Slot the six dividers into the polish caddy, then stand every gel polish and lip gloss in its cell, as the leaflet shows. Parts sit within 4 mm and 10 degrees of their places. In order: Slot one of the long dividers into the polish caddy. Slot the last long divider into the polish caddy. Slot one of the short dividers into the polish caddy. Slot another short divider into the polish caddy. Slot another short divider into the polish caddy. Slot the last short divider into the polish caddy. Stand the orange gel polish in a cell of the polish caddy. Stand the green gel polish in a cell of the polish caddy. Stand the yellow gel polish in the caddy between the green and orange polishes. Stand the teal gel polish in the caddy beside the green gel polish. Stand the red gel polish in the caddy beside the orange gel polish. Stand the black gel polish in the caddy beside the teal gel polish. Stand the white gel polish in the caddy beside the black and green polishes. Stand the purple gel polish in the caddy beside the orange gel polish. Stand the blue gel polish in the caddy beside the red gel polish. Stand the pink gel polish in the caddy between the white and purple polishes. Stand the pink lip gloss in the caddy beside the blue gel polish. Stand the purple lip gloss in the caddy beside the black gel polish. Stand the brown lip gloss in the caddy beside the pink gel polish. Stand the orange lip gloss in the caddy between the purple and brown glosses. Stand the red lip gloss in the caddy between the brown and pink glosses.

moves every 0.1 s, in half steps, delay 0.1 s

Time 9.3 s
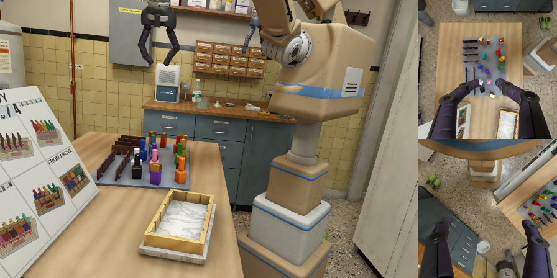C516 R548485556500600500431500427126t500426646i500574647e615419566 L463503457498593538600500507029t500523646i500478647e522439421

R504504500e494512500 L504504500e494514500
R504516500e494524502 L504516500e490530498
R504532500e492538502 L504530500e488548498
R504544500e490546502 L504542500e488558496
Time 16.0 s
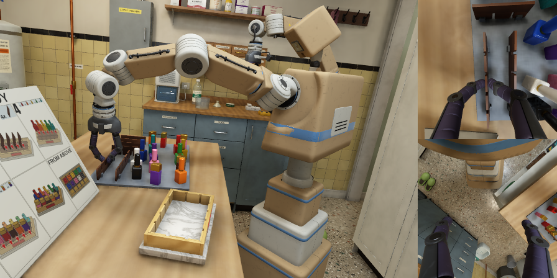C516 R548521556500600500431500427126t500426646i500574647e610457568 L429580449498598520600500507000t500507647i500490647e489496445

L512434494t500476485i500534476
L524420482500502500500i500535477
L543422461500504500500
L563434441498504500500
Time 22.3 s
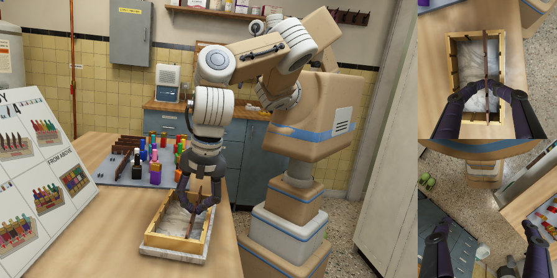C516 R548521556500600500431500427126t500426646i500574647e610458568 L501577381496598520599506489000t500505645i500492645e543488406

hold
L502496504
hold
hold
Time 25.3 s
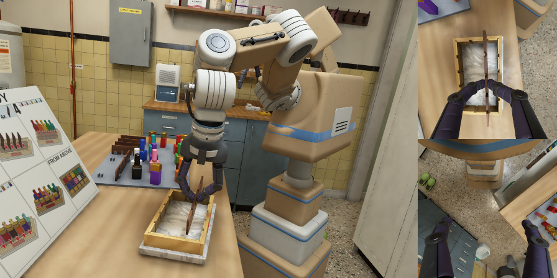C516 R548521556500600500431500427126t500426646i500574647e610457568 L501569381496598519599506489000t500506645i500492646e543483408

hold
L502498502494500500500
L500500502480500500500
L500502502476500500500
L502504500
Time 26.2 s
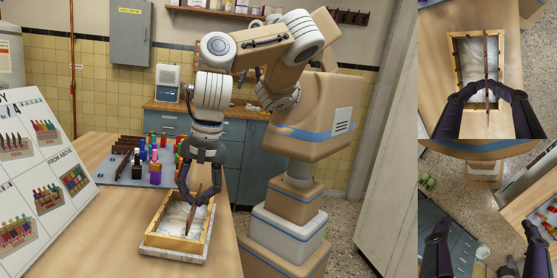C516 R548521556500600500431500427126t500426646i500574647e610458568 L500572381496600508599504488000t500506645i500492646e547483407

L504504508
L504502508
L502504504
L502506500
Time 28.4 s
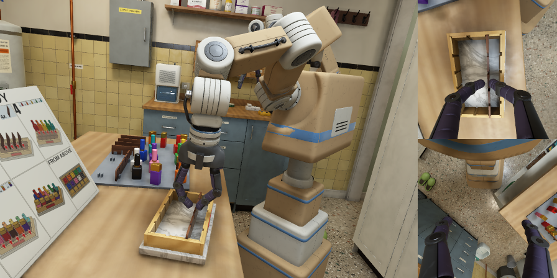C516 R548521556500600500431500427126t500426646i500574647e610457568 L499571383497599511599504489006t500511645i500487646e545483408

L447444571490496500500
L439458581492494500500t500502500
L433470587490494500500i500499500
L431476591490494500500
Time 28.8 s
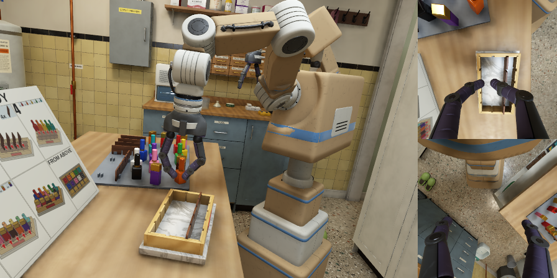C516 R548521556500600500431500427126t500426646i500574647e610458568 L486562398497600503600503492010t500514645i500487646e540477412

L431482591490494500500
L431484591490492500500
L433488589490494500500t500501501e425492543
L433490589490494500500e423482561
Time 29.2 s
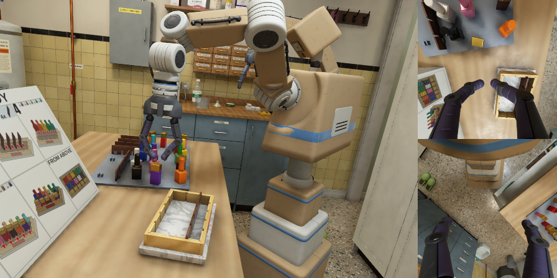C516 R548521556500600500431500427126t500426646i500574647e610457568 L471559416498600495600502497011t500514646i500486646e526476418

L431494591490494500500e417486573
L431496591490492500500e415496577
L433502589490494500500e419504583
L431506589490494500500e421508595
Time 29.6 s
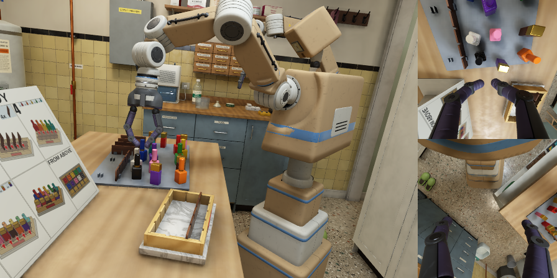C516 R548521556500600500431500427126t500426646i500574647e610457568 L456559434500599486600500502012t500515646i500486646e509474435

L433512587490494500500e425520601
L439520579492494500500
L455534563494496500500
L471544540496498502500
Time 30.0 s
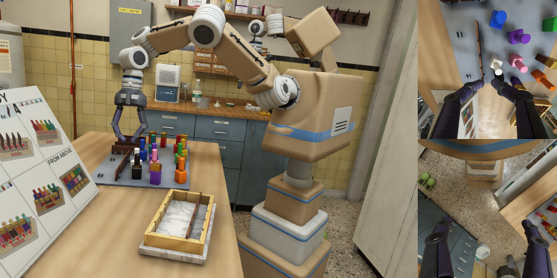C516 R548521556500600500431500427126t500426646i500574647e610457568 L443564450502598480600499506012t500515646i500486646e495478454

L486542518
L496532506
L502516500
hold
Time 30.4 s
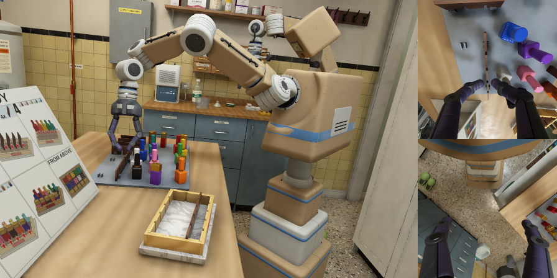C516 R548521556500600500431500427126t500426646i500574647e610457568 L441571453502598479600500507012t500515646i500486646e492483456

hold
hold
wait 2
L504496498
hold
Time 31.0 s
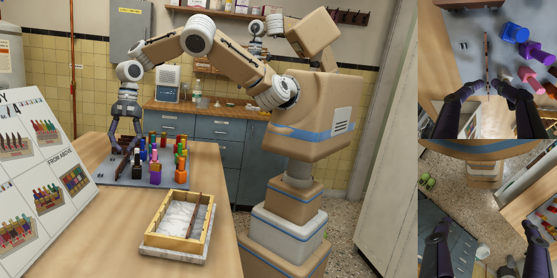C516 R548521556500600500431500427126t500426646i500574647e610457568 L441572453501598479600500507012t500515646i500486646e492483456

hold
hold
L504508500
L504522500
L504530500
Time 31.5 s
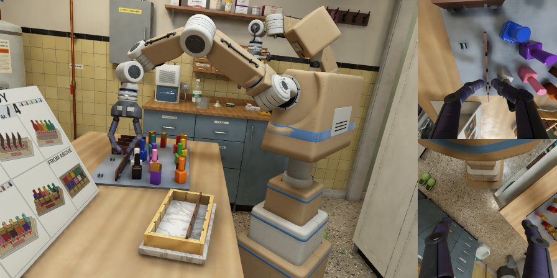C516 R548521556500600500431500427126t500426646i500574647e610457568 L441574452501598479600500507012t500515646i500486646e492484455

L504528500
L504520500
L504514500
L504506500
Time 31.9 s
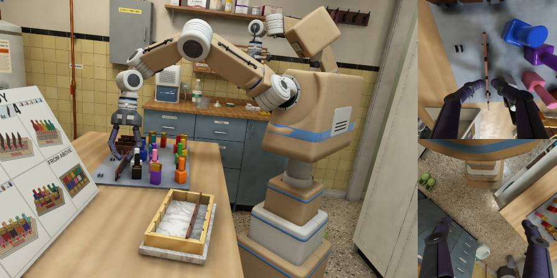C516 R548521556500600500431500427126t500426646i500574647e610457568 L441579452501598479600500507012t500515646i500486646e490487455

hold
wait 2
Lt500494500i500504501
L502498500
Lt500494499i500504500
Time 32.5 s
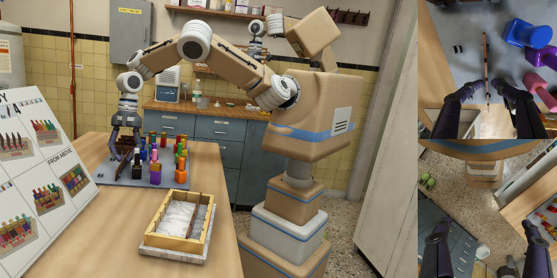C516 R548521556500600500431500427126t500426646i500574647e610457568 L441580452501598479600500507008t500512647i500488647e490487454

L504500500t500494500i500506500
L504498500i500506500
L504492500t500496498i500507497
L504476500t500487492i500521488
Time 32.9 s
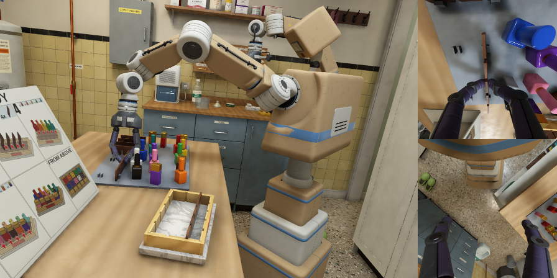C516 R548521556500600500431500427126t500426646i500574647e610457568 L441580452501598479600500507001t500508647i500490648e490487454

L504458500t500479486i500533478
L504432498t500476485i500534476
L508414494i500534477
L524414472500502500500
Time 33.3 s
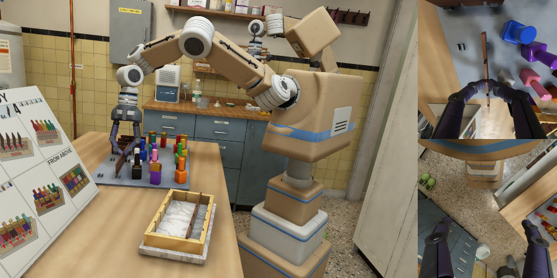C516 R548521556500600500431500427126t500426646i500574647e610457568 L441570452501598479600500506000t500506645i500492646e493481455

L543428445498506500500
L559450421498506500500
L567472411498506500500e555478421
L571488407496508500500e563478425
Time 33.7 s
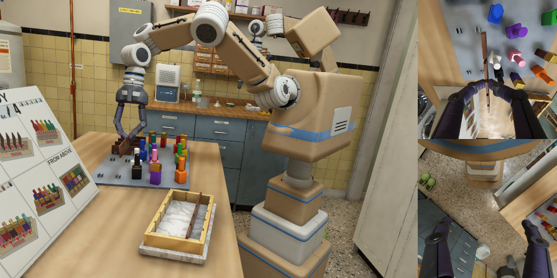C516 R548521556500600500431500427126t500426646i500574647e610457568 L450558440499598479600501503000t500506645i500492646e504474441

L571496407496508502500e565480437
L569500409496508502500e567488439
L571502407498508500500e567498437
L571506407498506500500e567508437
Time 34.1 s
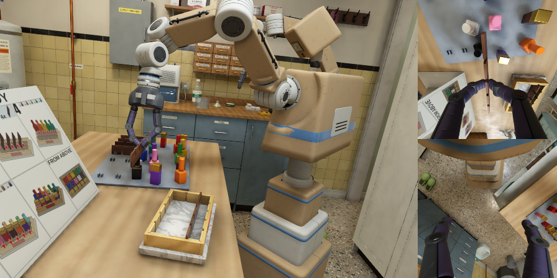C516 R548521556500600500431500427126t500426646i500574647e610457568 L464558422496597478600503497000t500506645i500492646e520471427

L569508409498506502500
L569512409496508502500
L571514409496508500500
L567516415498506500500
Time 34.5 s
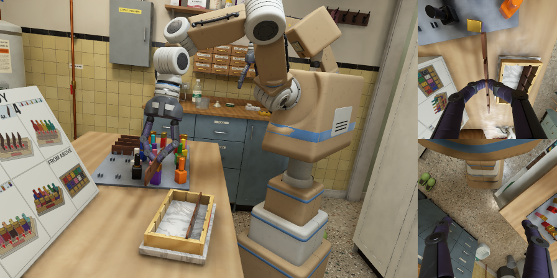C516 R548521556500600500431500427126t500426646i500574647e610457568 L476560405494597477600504492000t500506645i500492646e532472419

L561518419498506502500
L553522429498506502500
L543522445
L526522468498502500500
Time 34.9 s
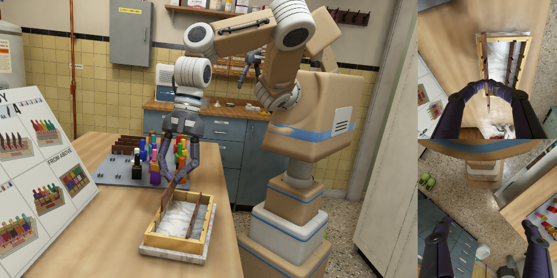C516 R548521556500600500431500427126t500426646i500574647e610457568 L489565387492597477599505487000t500506645i500492646e546476412

L514522486498502500500
L506514498
L502504500
hold
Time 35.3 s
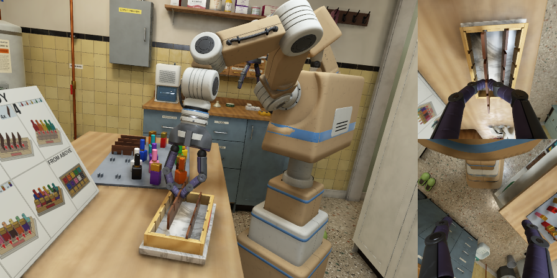C516 R548521556500600500431500427126t500426646i500574647e610457568 L492569384492597476599505486000t500506645i500492646e546477411

hold
hold
L504498500498500504500
L506502500496500506500
L506504500496500504500
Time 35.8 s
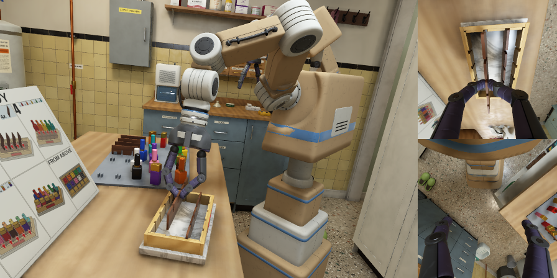C516 R548521556500600500431500427126t500426646i500574647e610457568 L492570384490596475599506486000t500506645i500492646e548478411

L504508500
L502510502
L502510502
L502506502
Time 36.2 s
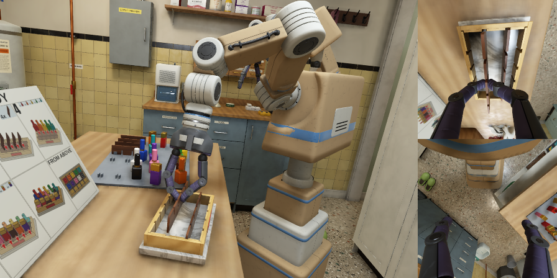C516 R548521556500600500431500427126t500426646i500574647e610457568 L492572384490596474599507486000t500506645i500492646e547478410

L504502506
L504502506
L504504504
L502506500
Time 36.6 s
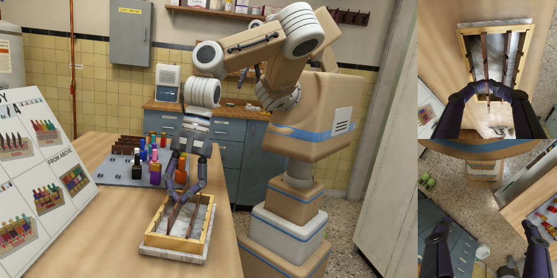C516 R548521556500600500431500427126t500426646i500574647e610457568 L492573385489596474599507486000t500506645i500492646e547479409

L502508500502500500500
L502508500504500500500
L504508498504500500500
L504510498
